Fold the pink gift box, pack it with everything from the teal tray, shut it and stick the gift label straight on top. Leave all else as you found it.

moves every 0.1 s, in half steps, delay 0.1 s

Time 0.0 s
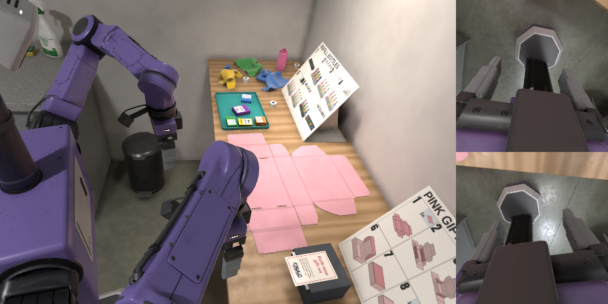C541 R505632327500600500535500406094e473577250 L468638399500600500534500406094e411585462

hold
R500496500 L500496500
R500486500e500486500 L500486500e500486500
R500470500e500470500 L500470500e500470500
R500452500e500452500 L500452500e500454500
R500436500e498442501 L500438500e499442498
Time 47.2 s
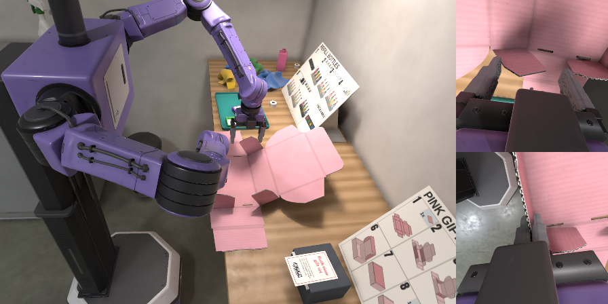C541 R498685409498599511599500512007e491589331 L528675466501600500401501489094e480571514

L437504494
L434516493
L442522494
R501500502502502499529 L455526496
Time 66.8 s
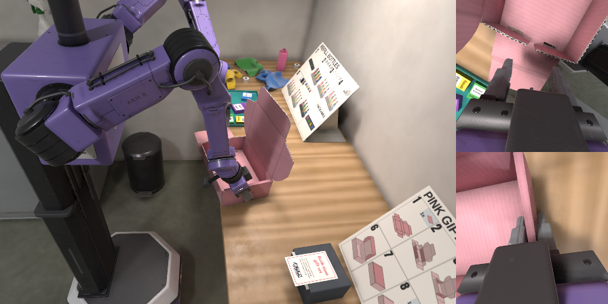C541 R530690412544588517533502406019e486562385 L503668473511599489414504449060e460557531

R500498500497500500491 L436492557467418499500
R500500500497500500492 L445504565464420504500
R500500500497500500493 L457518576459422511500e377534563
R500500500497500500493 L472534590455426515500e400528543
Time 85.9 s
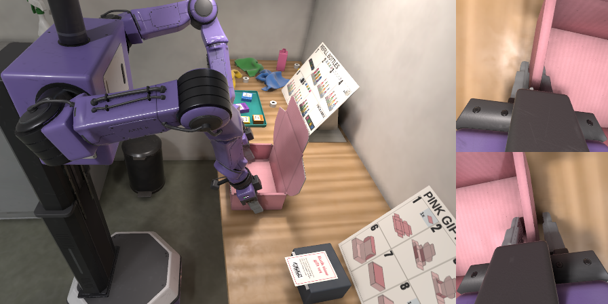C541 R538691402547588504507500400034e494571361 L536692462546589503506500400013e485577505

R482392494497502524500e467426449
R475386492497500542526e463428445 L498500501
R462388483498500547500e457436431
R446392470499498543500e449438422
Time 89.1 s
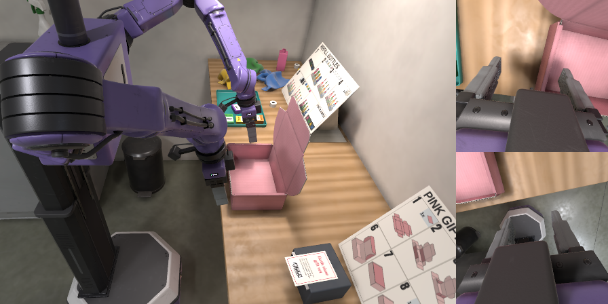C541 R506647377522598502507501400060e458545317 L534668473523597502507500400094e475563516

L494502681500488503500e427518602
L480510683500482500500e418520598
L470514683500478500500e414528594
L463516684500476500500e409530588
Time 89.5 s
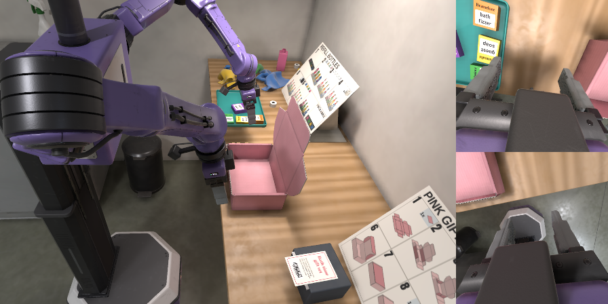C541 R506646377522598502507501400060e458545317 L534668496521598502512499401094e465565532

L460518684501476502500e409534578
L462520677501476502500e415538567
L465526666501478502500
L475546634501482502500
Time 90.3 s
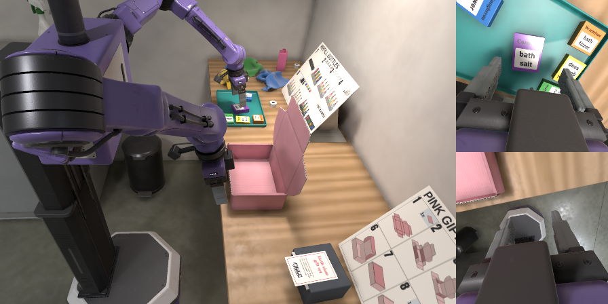C541 R506646377522598502507500400060e458545317 L526679541519598506531499405094e447576548

hold
hold
hold
L508522503500498500485
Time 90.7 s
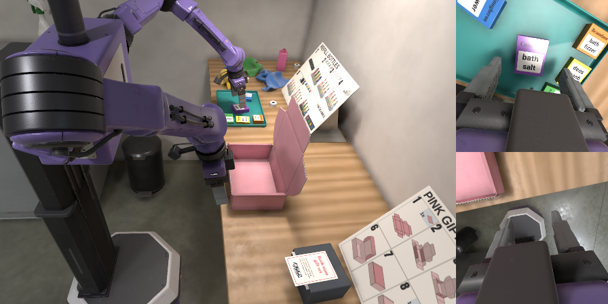C541 R506646377522598502507500400060e458545317 L525681542520598506531500405094e448577548

L514544507500496500500
L516562510
L515566508e540536485
L511554507
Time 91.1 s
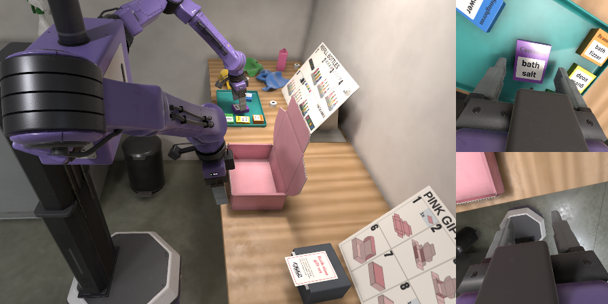C541 R506646377522598502507500400060e458545317 L527687543519598507533500406079e452578547

L507538502
L504520502
hold
hold
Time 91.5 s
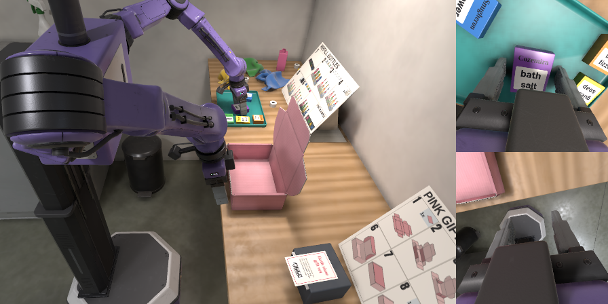C541 R506646377522598502507500400060e458545317 L528693544519598506533500406079e455582545

L500500500500500500460
L500500500500500500460
L500500500500500500460
L500500500500500500490
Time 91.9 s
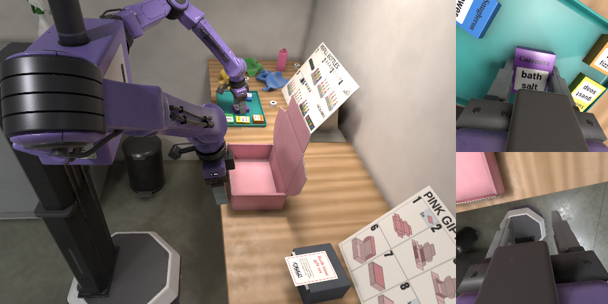C541 R506646377522598502507500400060e458545317 L528693544519598506533500406054e456583545

L500496500500500500490
L500478500500500500490
L500454497
L501430486499502498500
L502416472496504498500
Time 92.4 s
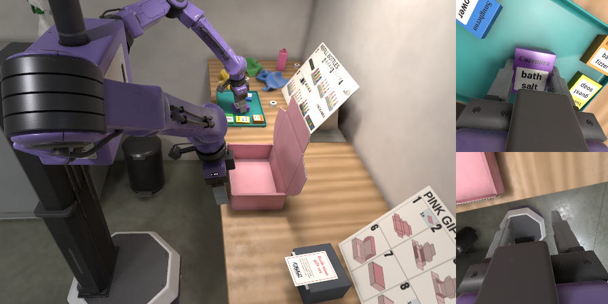C541 R506646377522598502507500400060e458545317 L529690544520598507533500406054e455582545

L505408456494508500500e464468513
L506408445492510499500
L506430455
L504456471
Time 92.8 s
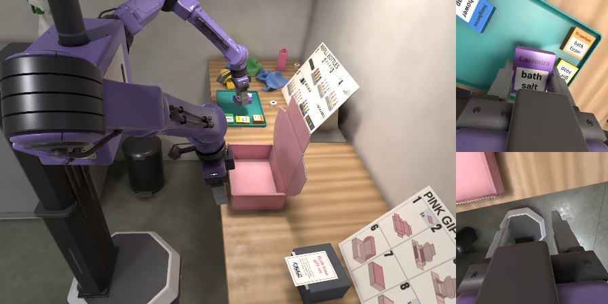C541 R506646377522598502507500400060e458545317 L529676538521598503530497405054e450577547

hold
hold
hold
hold
L507492444502508499500
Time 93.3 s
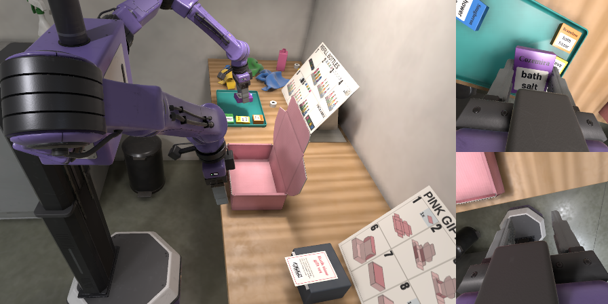C541 R506646377522598502507500400060e458545317 L530673535521598501528495404054e448575548

L514484390503514500500
L521478340504520499500e567458446
L523474317506522500500e578454431
L524474309504522502500e583460422
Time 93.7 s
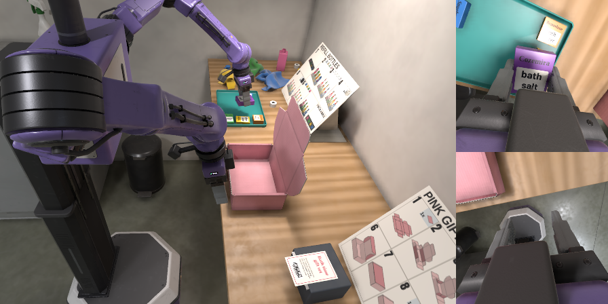C541 R506646377522598502507500400060e458545317 L531671524521598501523496403054e453571544

L523474307504522502500e585462409
L521478309503520500500e583468400
L521482309503518500500e581476392
L520488307e577484384
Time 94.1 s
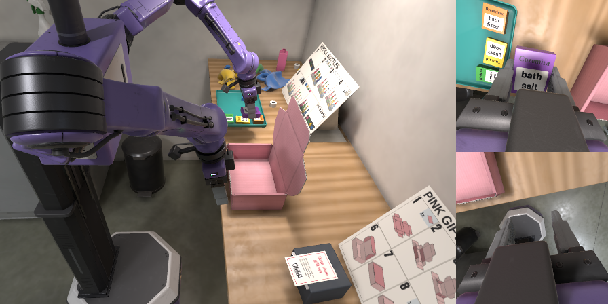C541 R506646377522598502507500400060e458545317 L535667496520598502513499401054e465565531

L518492306e574492377
L516498305e567498369
L516498305e561508364
L517500307e552516361
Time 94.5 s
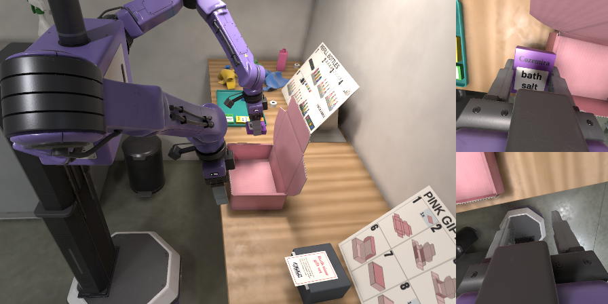C541 R506646377522598502507500400060e458545317 L538666468520598502508501400054e477563513

L517500307e544526360
L518504311e535538360
L520514323
L527550362
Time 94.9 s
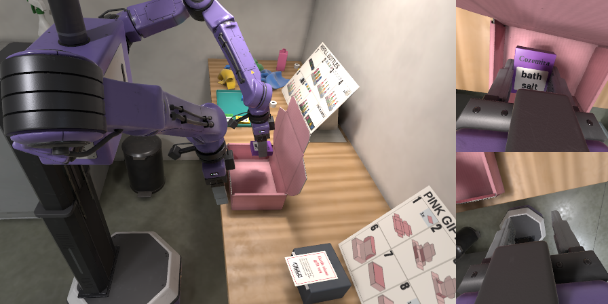C541 R506646377522598502507500400060e458545317 L541666440520598502508501400054e485567492

L533590409
L531622453e516610436
L524634482
L515612495
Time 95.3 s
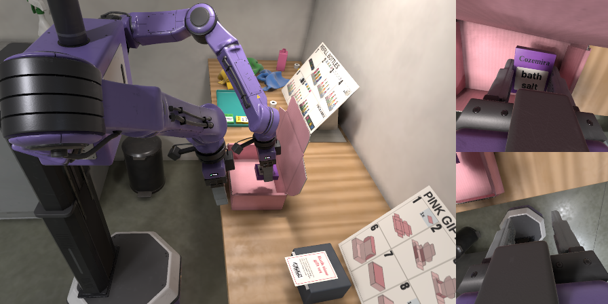C541 R506646376522598502507500400060e458545317 L545676422520598502508501400054e488579476

L507582502
L504550505
L503528503
hold
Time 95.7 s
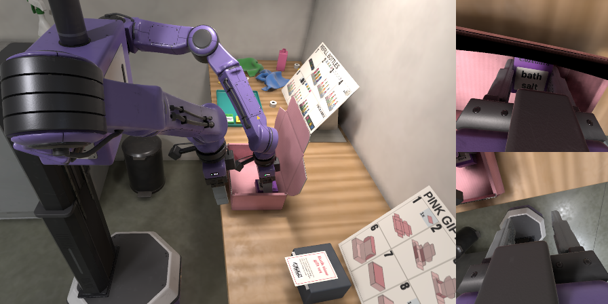C541 R506646377522598502507500400060e458545317 L546691421520598502507500400054e489590472

hold
hold
hold
hold
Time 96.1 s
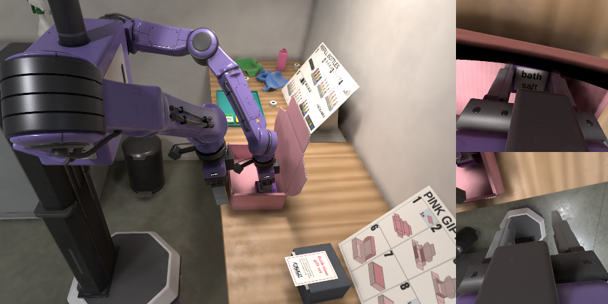C541 R506646377522598502507500400060e458545317 L547693421520598502507500400054e489592472

L500500503500500500514
L500500503500500500512
hold
L500500500
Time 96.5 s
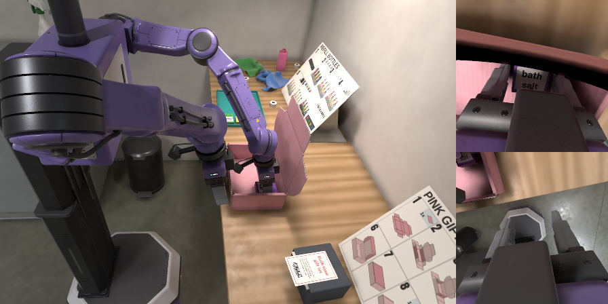C541 R506646377522598502507500400060e458545317 L547693421520598502507500400066e489592472

L496478498
L487440498
L479398503e496412532
L467366510e489386546
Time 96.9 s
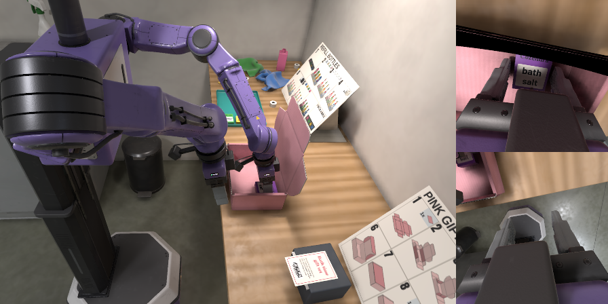C541 R506646377522598502507500400060e458545317 L546689421521598502507500400066e489589472

L463366537500500500518e485384565
L467392575e479394586
L472430621e477418609
L479464657e471438627
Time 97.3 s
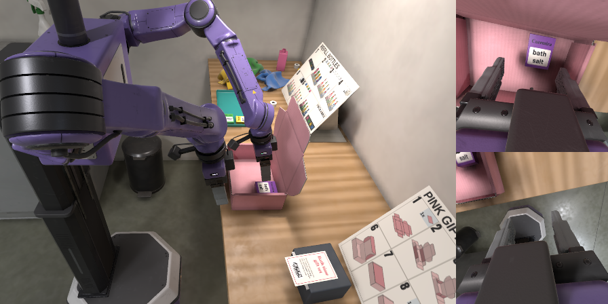C541 R506646376522598502507501400060e458545317 L541670427522598501507500400084e487573480

L481484682e466456639
L482494691e457468644
L481496697e449480646
L481498697e440490643
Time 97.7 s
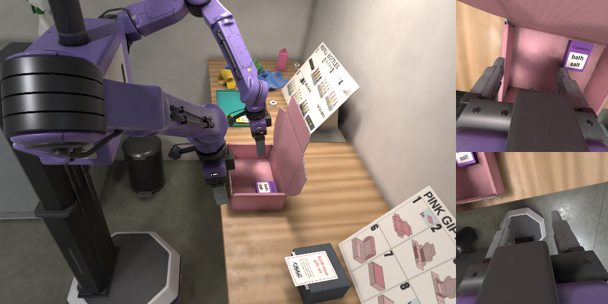C541 R506646377522598502507501400060e458545317 L539667453521598501507500400084e482564499

L479500691500504500500e432502639
L474504680500516500500e424510633
L469506661501534502500e419524627
L464508636501556502500e417536618
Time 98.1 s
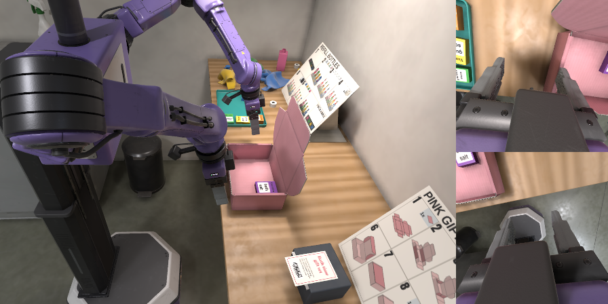C541 R506646377522598502507501400060e458545317 L536667480522598500504499400084e473563521

L462510616501574502500e413546611
L459510603500586500500e412556601
L457512597500592500500e409558591
L455512596502594499500e413560577
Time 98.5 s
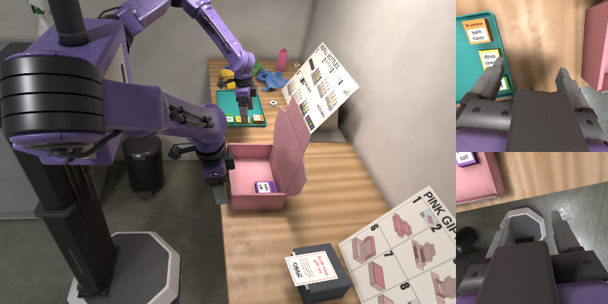C541 R506646377522598502507501400060e458545317 L531668498520598493468499405084e460569538

L454512597502594499500e414558565
L454512597502594499500e423554552
L454510597502594499500e430548541
L454512597500594500500e442542531
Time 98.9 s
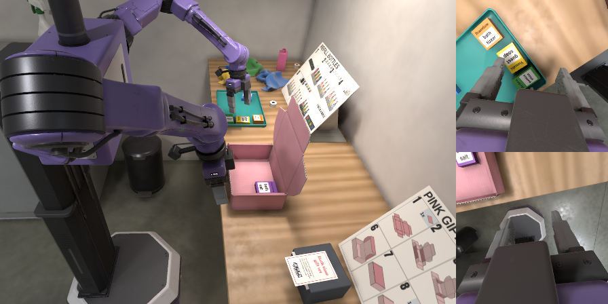C541 R506646377522598502507501400060e458545317 L524670512515598484428500431084e447578549

L456514593500594500500e451534523
L459514585500594500500e466530516
L463530571502582499500
L470556552502560499500
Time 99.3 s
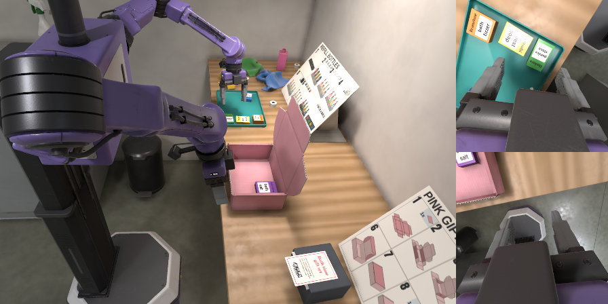C541 R506646377522598502507500400060e458545317 L518672526506598479404500472084e439584553

L479564534501536502500
L487552519501518502500
hold
hold
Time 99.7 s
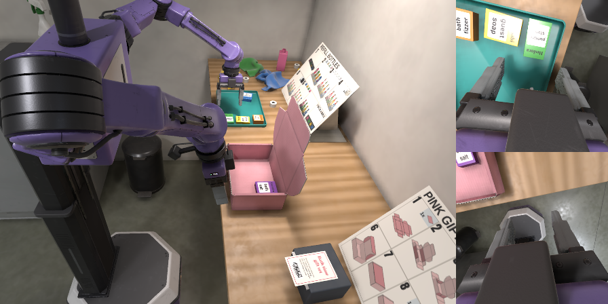C541 R506646377522598502507500400060e458545317 L514680531501598479400500492084e440587553

hold
hold
hold
L502522496500500500467
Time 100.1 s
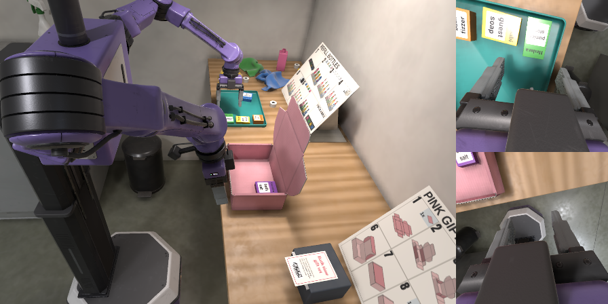C541 R506646377522598502507500400060e458545317 L514680532501598479400500493084e440587553

L501540492
L501548489
L501544489
L501540492
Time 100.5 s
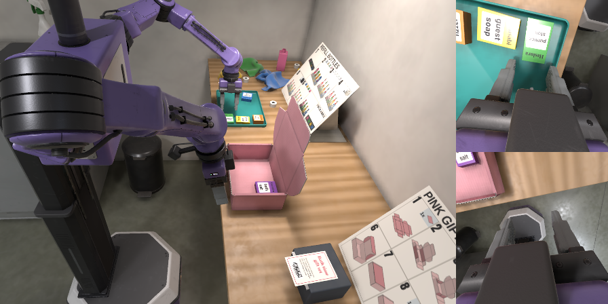C541 R506646377522598502507500400060e458545317 L514685531501598479400500493051e442587552

L501540492
L499534493
L500526494502500499460
L500514497500500500460
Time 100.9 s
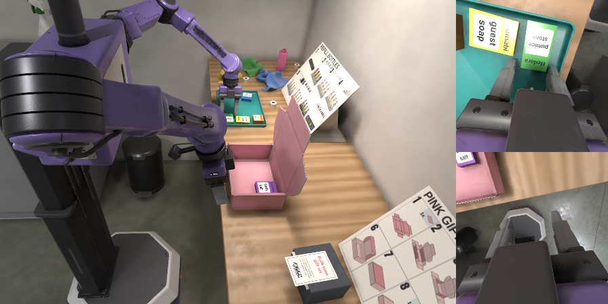C541 R506646377522598502507500400060e458545317 L514691529501598479400500493050e446589551

L500508497500500500461
hold
L499502498
L500478497
L502450493502496499500
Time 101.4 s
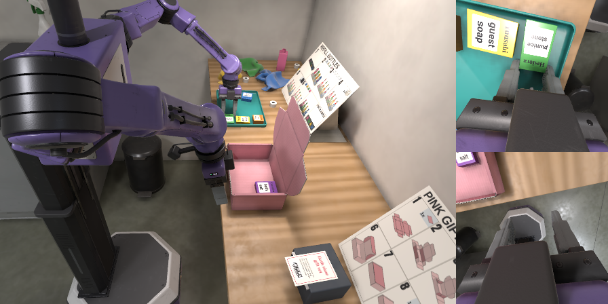C541 R506646377522598502507500400060e458545317 L514692529501598479400500493039e447589551

L508426485511482491500e456480516
L512414471520464483500
L517412459529448475500
L522416452531442471500
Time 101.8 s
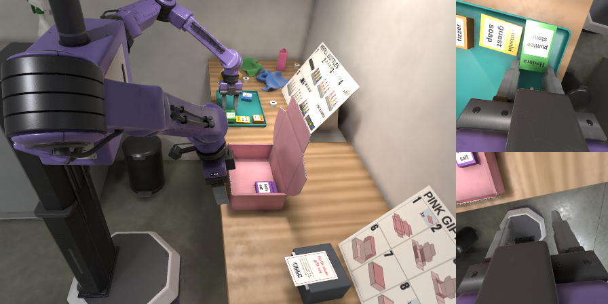C541 R506646377522598502507500400060e458545317 L515684528505598483401503487039e442586552

L520436462525454476500
L513460476
L507482489506486492500
hold
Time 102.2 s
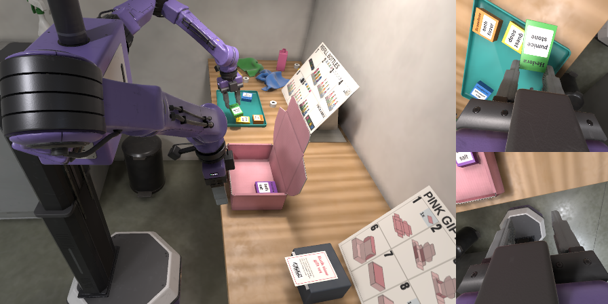C541 R506646376522598502507500400060e458545317 L518673522520598500408519464039e438582553

hold
hold
hold
L511494472494474500500
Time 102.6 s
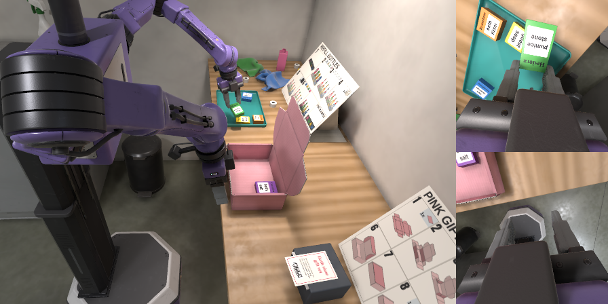C541 R506646377522598502507500400060e458545317 L518672521521598501410520462039e438582553

L523490446490448501500
L532486423484424500500e571466466
L535484412482414500500
L536482406479410500500
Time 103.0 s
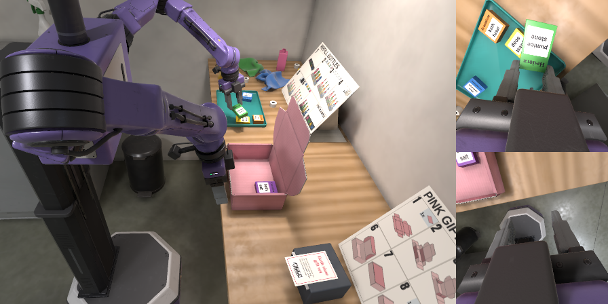C541 R506646377522598502507500400060e458545317 L521671516521598502418519445039e444579551

L536482406479410500500
L536482406480408498500
L534482408480408498500e570468440
L533484406480408498500
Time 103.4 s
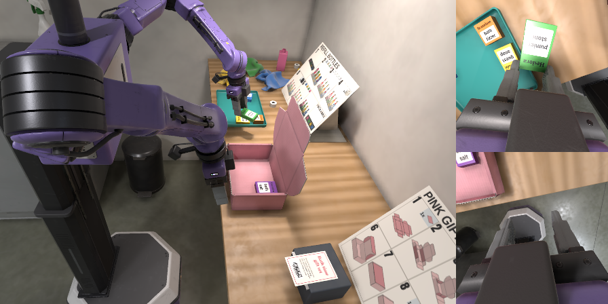C541 R506646377522598502507500400060e458545317 L526669502521598502452512413039e455573543

L535484402480412498500
L532486383483428499500
L531488361489450499500e578476400
L527492335e580480384
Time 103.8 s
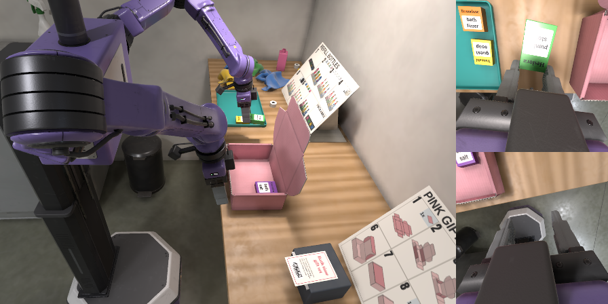C541 R506646377522598502507500400060e458545317 L531667488520598502495503400039e465569533

L523496317497486500500e580492372
L519502310e575502366
L517514317e566516365
L513550355e558540383
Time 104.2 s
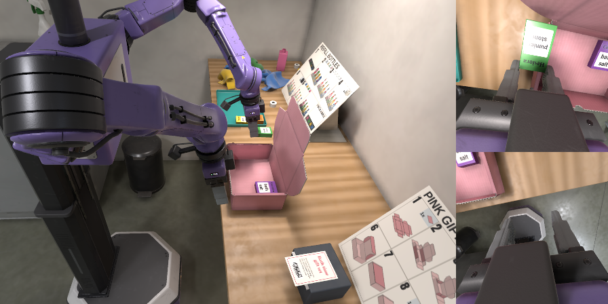C541 R506646377522598502507500400060e458545317 L535666463520598502508501400039e478566515

L508590399e547560404
L505624444e540580429
L502638475e529584451
L501616492
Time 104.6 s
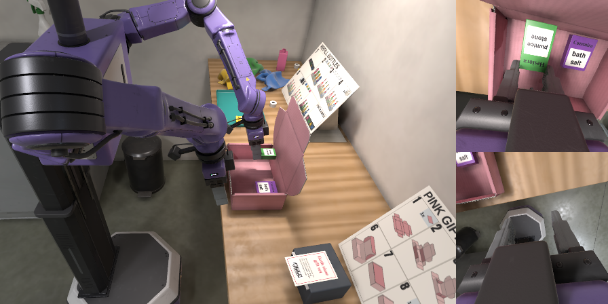C541 R506646376522598502507500400060e458545317 L537676444520598502508501400039e486573499

L499586498
L500552503
L500528503
L500514503
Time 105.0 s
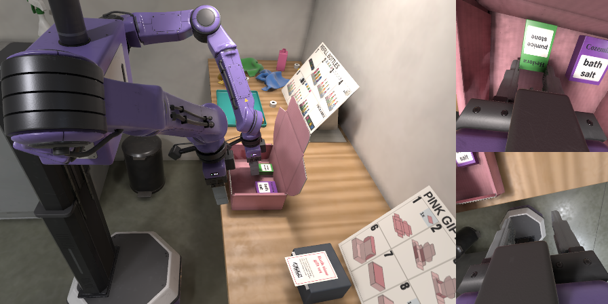C541 R506646377522598502507500400060e458545317 L537691443520598502508500400039e488583494

hold
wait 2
L500500500500500500500
hold
hold
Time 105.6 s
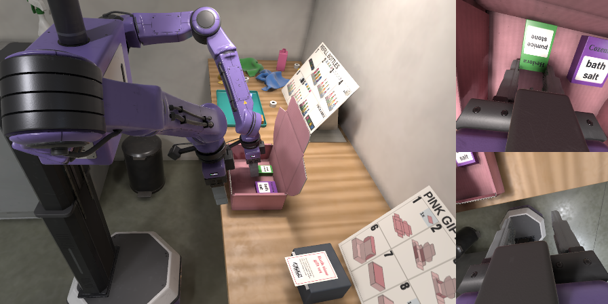C541 R506646377522598502507500400060e458545317 L537692443521598502508500400039e489583494

hold
R500498500
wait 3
L500500500500500500515
L500500500500500500512
hold
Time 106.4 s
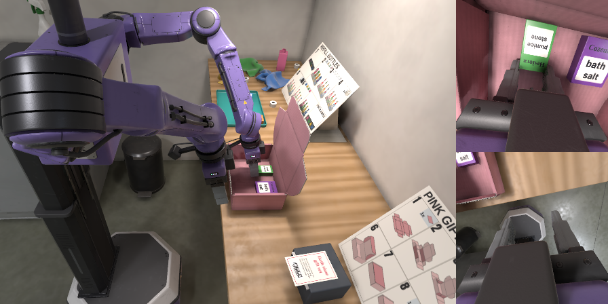C541 R506646377522598502507500400060e458545317 L537692443521598502508500400039e489583494

hold
L498492501
L491460502
L484422503
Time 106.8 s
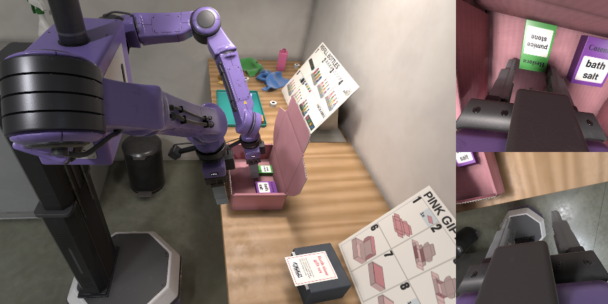C541 R506646377522598502507500400060e458545317 L537692443521598502508500400051e489583494

L480384507e477420538
L480368520501500502540
L486386554501502502540
L493416593500502503540e456448590
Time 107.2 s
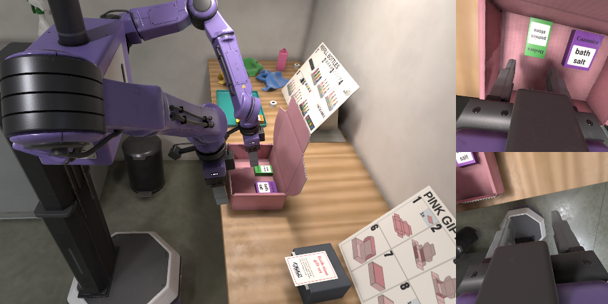C541 R506646377522598502507501400060e458545317 L535676444521598502508500400065e486573498

L501452633500502503513e450472611
L507474662e445492623
L510488678e438504624
L509496684500494500500e432510618
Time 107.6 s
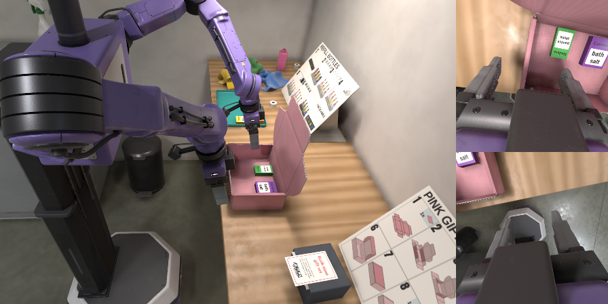C541 R506646377522598502507501400060e458545317 L535668460520598501507500400094e479567512

L508500682500480500500e434512601
L506504679500462500500e438510584
L504506678501440502500e446510567
L501510677503426500500
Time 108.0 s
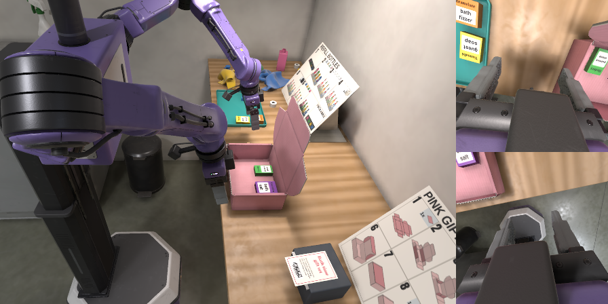C541 R506646377522598502507501400060e458545317 L536668490520598503517499401094e469568529

L500512676503418500500
L500512676503414500500e468508533
L499510674501412502500e474512528
L499510674501412502500e481518524
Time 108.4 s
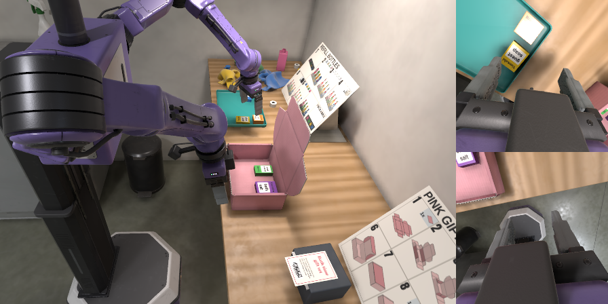C541 R506646377522598502507500400060e458545317 L536669516517598511555500416094e463569536

L500510676501412502500e486518517
L499512674503412500500e496524511
L497516666502412499500e507528505
L498524652502416499500e516538500
